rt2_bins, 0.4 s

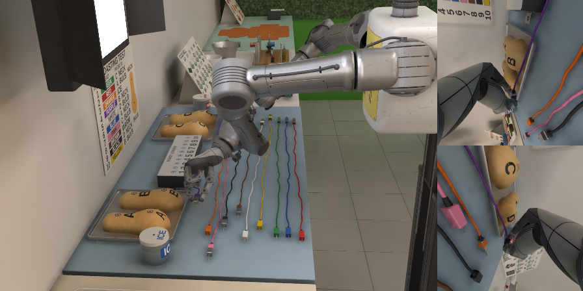R 595 -655 58, 6 -79 -61, 100 7 1, 1, tips 17 38 134, 17 64 135, 7 48 72, -11 45 63. L 604 95 63, 0 78 -62, -100 0 -1, 1, tips 16 -38 134, 17 -63 135, 7 -48 72, -11 -45 62. Base. Camera 359 1365 801, 12 -90 -41, -99 -11 -5

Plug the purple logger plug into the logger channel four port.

0 130 193 150 183 129 127 255 129 135 125 129 121 125 128 129 126 128 129 126 131 118 167 76 119 139 254 128 122 126 128 133 126 128 127 126 128 126 127 128 128 128
